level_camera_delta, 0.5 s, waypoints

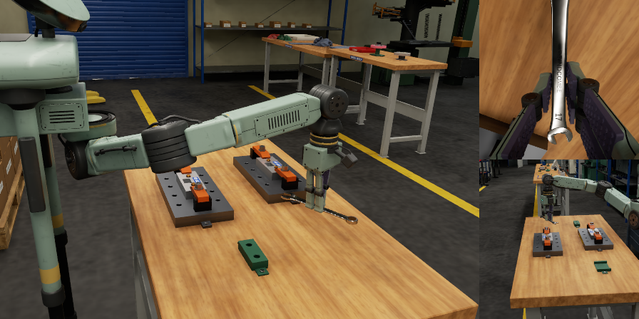R 203 462 954, 1 100 0, -69 1 -72, 16. Base. Camera 540, 1 35 94, 100 -3 0

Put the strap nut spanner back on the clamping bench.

R494557475500515501484 B500500500
